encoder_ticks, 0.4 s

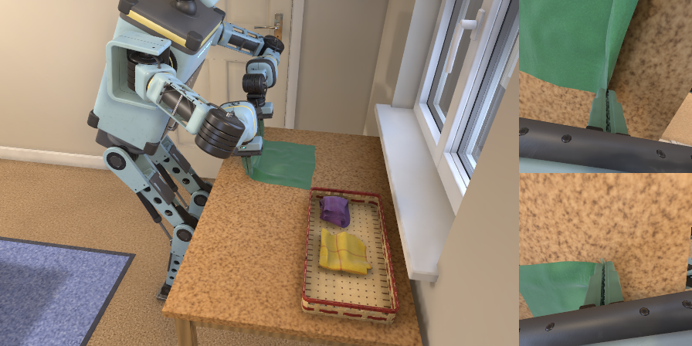R joints 106 43 -114 134 -126 75 9, 339 -162 791, 15 1 -99, -99 -1 -15, 2. L joints 92 33 -97 129 53 -89 9, 341 102 794, 15 1 -99, -99 -1 -15, 2. Torso joints 416. Base. Camera 527 -1273 1561, -11 82 -57, 99 15 2
3257,2532,754,3577,620,2901,2148,2,3093,2421,942,3520,2656,1032,2152,2,416,0,0,2048

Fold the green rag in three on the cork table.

3297,2471,831,3276,1064,2925,1805,4,3136,2385,1046,3229,3019,1021,1871,2,416,0,0,2048
